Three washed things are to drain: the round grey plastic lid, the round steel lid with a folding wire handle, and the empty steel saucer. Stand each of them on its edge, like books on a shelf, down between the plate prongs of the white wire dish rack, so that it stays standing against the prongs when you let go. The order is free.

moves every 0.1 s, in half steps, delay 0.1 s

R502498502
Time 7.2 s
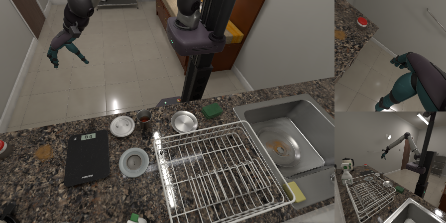C555 R407609386500600500403500475096t515488623i521606624m504606625r487607622l472604602e488507443

hold
Ri501500500r500489501l500498501
Ri502500500m501500500r500458494l502476507
Ri502500500m502500500r502437467l506446496
Rm502500500r503449447l507439468
Rr502476456l505461455
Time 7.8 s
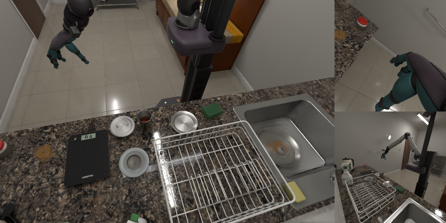C555 R407609386500600500403500475096t515488623i523605624m505606625r488563614l474577609e488507443

Rr501496479l501489465
Rl500501483
Rt500501500i501498501m500499500r500501495
R510500501498494500500t500505501i500495501m500498500l501500497
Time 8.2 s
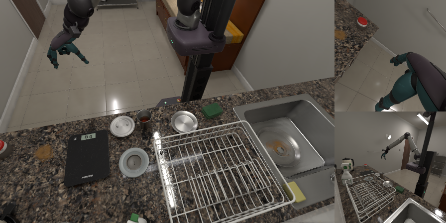C555 R407609386500600500403500475096t515488623i523606624m506606625r490539570l478539563e488507443

R522502499498486500500t500517504i500489503m500491501r500500496l501500497
R541504496498474502500t500508501i500494500m500495500r500500499l500500499
R556506492496464501500t500504500i500495500m500495500
R569510488496458501500t500502499i500497499m500500499l500500501
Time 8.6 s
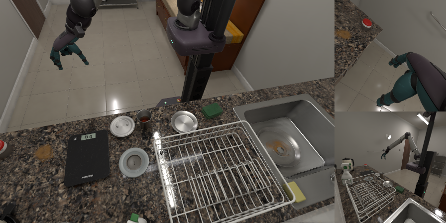C555 R410610385500600499405500468084t515499626i523596627m506600626r490540565l479539559e489506445

R575512487496456499500t500514501i500494501m500491500r500501499l500500499
R579514488496456499500t500503500i500496500m500495500r500500501l501500500
R581516488496456499500t500502499i500496499m500488500r500500501
R583518488494454499500t500504499i500493499m500489500r500500501
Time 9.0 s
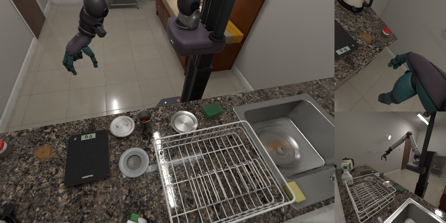C555 R423612382500600497417498444070t515507626i523591626m506594625r490540565l479539559e489504452

R585520486494454499500t500503500i500499500m500497500
R585522486494454499500t501521498i500490500m500491498r500500497l500500498
R587522487496454501500t500503500i500494500m500495500r500500499l500500501
R589524487496454499500t500502499i500491499r500500501l500500501
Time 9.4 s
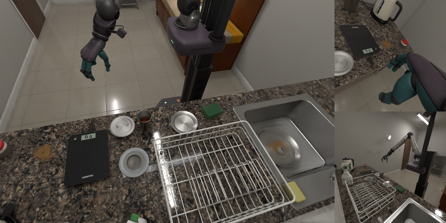C555 R438616379501600495437496423059t515512625i523586626m506585625r490540566l479539559e486504460

R589524487496454499500t499499500i500495500m500496501
R589526487494456499500t500503500i500495500m500495500r500500501
R587526487494456499500i500496500m500495500
R587528485494454499500t500504500i500496500m500495500
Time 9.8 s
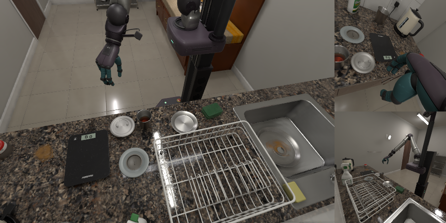C555 R453621376503600493461494408046t515516624i523576625m506578625r490540566l479539560e479508466

R587528485496454499500t500504500i500498500m500498500
R587530485496454499500t501519496i499491498m500491497r500500498l500500498
R587530485496454499500t500506499i500497499m500496499r500500499l500500499
R587532487494454499500t501515497i500492499m500491498r500500498l500500498
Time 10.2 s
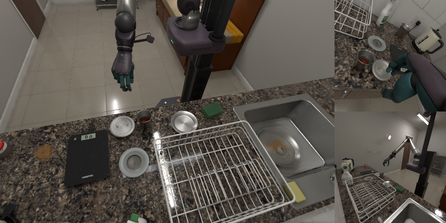C555 R469626373505600491489492401033t515524624i523571625m506572625r490540566l479539560e469517470

R583532486494456499500t500495501i501503501m500502501r500500501l500500501e436586507
R583534486494456499500t500503500i500499500m500499500r500500499l501500500e437594501
R581534484496456501500t499492502i500502501m500502502r500500501l500500501e440602493
R579536484496454501500t500498501m500500501e445610488
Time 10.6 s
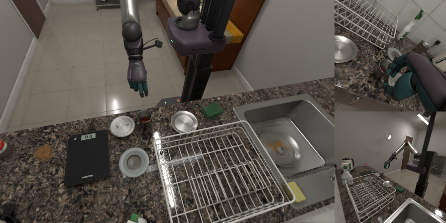C555 R484632370508599490517489402023t516530623i523568625m506568624r490540565l479539559e458531471

R575536483496454499500t500504500i500498500m500498500r500500499l500500499
R573536485496454499500t500498500i500499500m501500500r500500501l500500501
R573538485494454499500
R567540484494456499500t500496501m500501501
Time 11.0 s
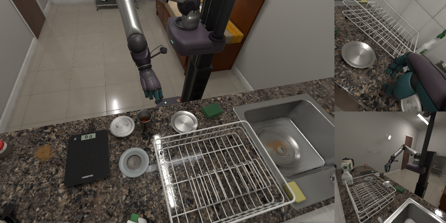C555 R498639367510599490544487411022t515530624i523567625m506567625r490540565l478539559e449551468

R563542483496456499500
R557542484496456501500
R553542484496454501500
R545544484496454501500
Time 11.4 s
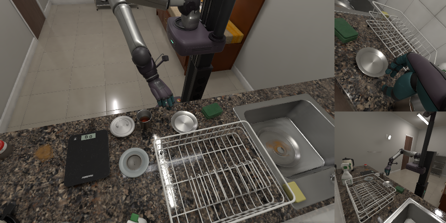C555 R509647363513599491567485427026t515526624i523567625m506568626r490540566l478539560e446570461

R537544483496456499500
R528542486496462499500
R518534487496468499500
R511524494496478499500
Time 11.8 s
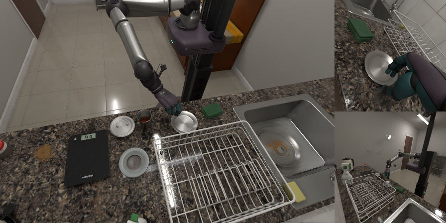C555 R516655360515599492584483449026t515526624i523567625m506568626r490540566l478539560e447585452

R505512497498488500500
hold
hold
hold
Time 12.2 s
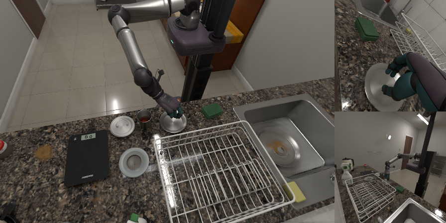C555 R518658359516598493589482458026t515526624i523567625m506568626r490540566l478539560e449590449

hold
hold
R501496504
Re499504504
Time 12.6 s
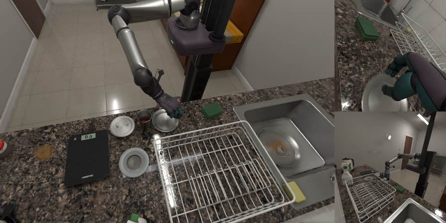C555 R517658359516598493589482458026t515526624i523567625m506568626r490540566l478539560e449590449

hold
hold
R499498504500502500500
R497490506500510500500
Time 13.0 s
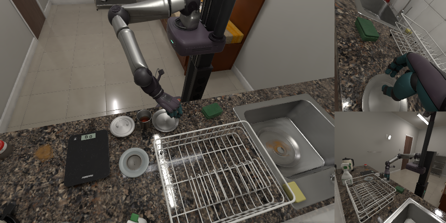C555 R518658359516598493589482458026t515526624i523567625m506568626r490540566l478539560e449590450

R491484509500520502500
R486480514500530502500
R482482515500536500500
R479486517500540500500e491448535
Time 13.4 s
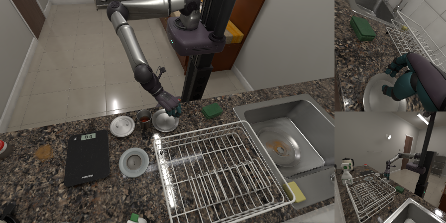C555 R516656360514599491584483449026t515526624i523567625m506568626r490540566l478539560e447586453

R477492519500542500500
R472498522500544500500
R468504526500544500500
R467510529500542500500
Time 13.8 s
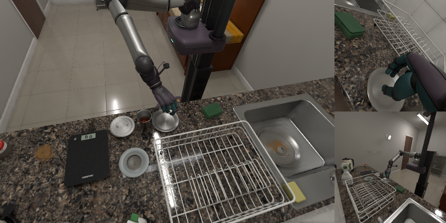C555 R511654363512599488568483429026t515526624i523567625m506568626r490540566l478539560e446574459

R469514532500540500500e553328433
R470516528498534500500e575330404
R469512520498530502500
R478506513498520502500
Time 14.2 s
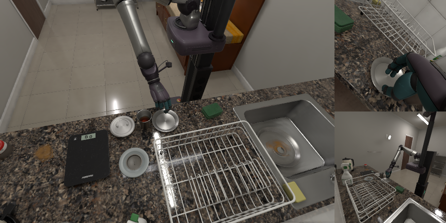C555 R505657368509599486548483414026t515526624i523567625m506568626r490540566l478539560e453547449

hold
hold
hold
hold
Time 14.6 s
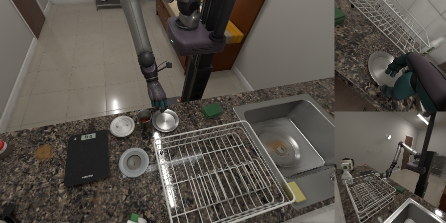C555 R502658369507598484540482410026t515526624i523567625m506568626r490540566l478539560e460538442

hold
hold
hold
R502500502
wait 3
R502514502
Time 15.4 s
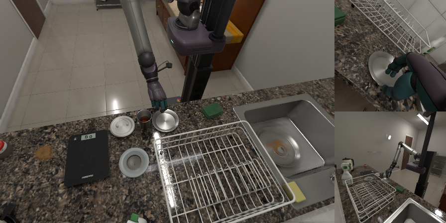C555 R502658369507598484541483410026t515526624i523567625m506568626r490540566l478539560e460538442

R502528502
R502536502
R502532502t500503500i500497500m500496500
R502522502t500505499i500499500m500497499r500500499l501500499
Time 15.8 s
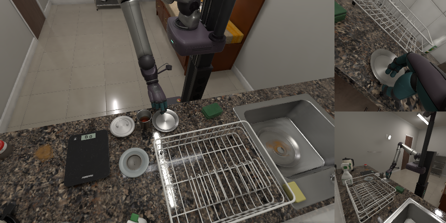C555 R502662369507598484541483410026t515526624i523567625m506568626r490540566l478539560e459541440

R502512502t500505500i500497500m500495500r500501500l501500500
R500506502i500496500m500496500r500501500
R501502504r500500501
Rt500502499i500499500m500498499r500499500
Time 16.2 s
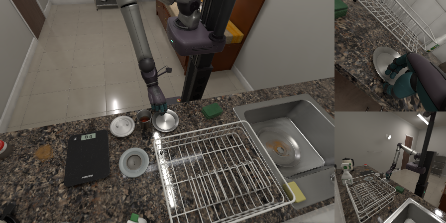C555 R502665369507598484541483410017t515531624i523564625m506563626r490541566l479539560e459544438

R502504502t500508498i500497499m500496498r500500498l500500498
Rt501514496i499494498m500493497r500500497l500500497
Rt501515495i499493498m500493497r500500497
Rt501512496r500500497l501500497
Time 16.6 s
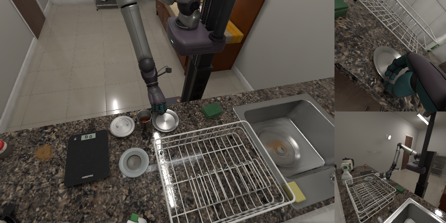C555 R502666369507599484541483410008t515537623i523560624m506559624r490540565l479539558e459544438

Rm499494498r500500497
Rr500500497l501501498
Ri500495499m499493498r500500497l500500498
Rt501512496l500500498
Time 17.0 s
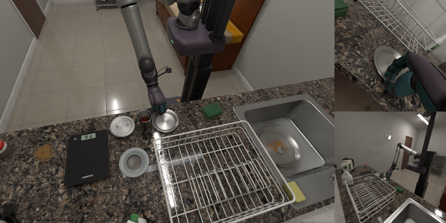C555 R502666369507598484541482410006t515538623i523559624m506559624r491540560l479540555e459544438

Rr500500497l500500498
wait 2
R504496503r499501499l500501499
R506488501
R510478498
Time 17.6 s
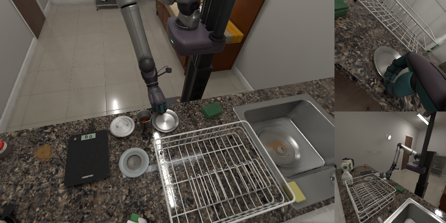C555 R503665369507598484541482410006t515538623i524559625m506558624r490540557l479540552e459544438

R515466494500498502500m500494497r500501499l500501499
R521456493500496502500t501513495i499494498m500493497
R525448494500494502500
R531438493499494504500t500511496r500502499
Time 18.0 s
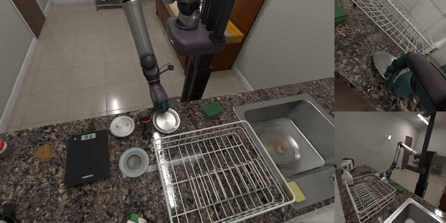C555 R505659368507598484542483411002t516540622i523558624m506556624r490541556l478541551e461539438

R536428491499492504500
R544416488499488506500
R550406487499484506500i499493498m500495498
R557396484501480506500
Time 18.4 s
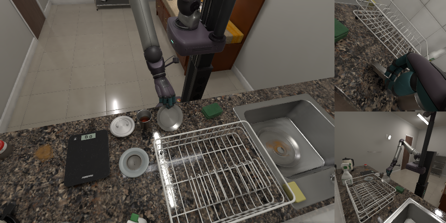C555 R512646366505599484548483414000t516543622i523558624m506555624r490543556l478542551e467529440

R563392483501478508500
R563390481499474510500m500493497
R566392478498470512500
R567394472498468512500
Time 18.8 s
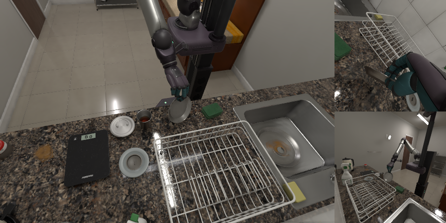C555 R523627362501599484561487422000t515543622i523557624m506556624r490543556l478542551e467524448

R568398464498464514500
R564406453495462518500
R557416442493462519500
R545430428490464523500
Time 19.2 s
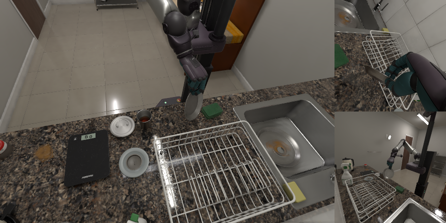C555 R534609354495598482578493437000t515543622i523557624m507556624r490543556l478542551e464529447

R533446414488464525500
R519464398486468526500e528534409
R507482388484470526500
R497498382482474526500t501508498i499494498m499492496
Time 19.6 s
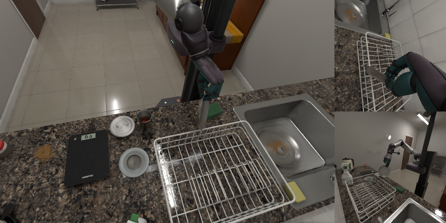C555 R539600337485595473590502456000t515543622i523557624m507556624r490543556l478542551e468533433

R489508383482476528500
R485516384480478527500
R483522384480476527500e542554421
R483528384482476526500t501510496i499493497m499492496e546564422
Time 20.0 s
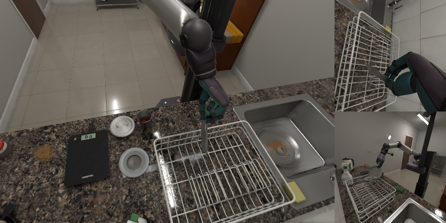C555 R536602315475588460594513469000t516542623i523556624m506555624r490543556l478542551e475540417

R483532384482474526500e552566425
R486534391482474526500e557564428
R489532401484474526500e563558433
R494526420487478522500e557552446
